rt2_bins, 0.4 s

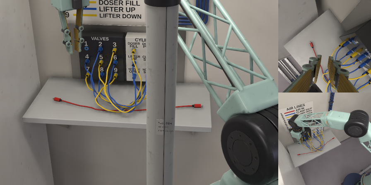R 825 596 231, 4 3 -100, 68 -74 1, 22. Camera -681 174 856, 87 10 -48, 11 -99 -1

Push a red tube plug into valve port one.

0 112 161 81 127 129 182 223
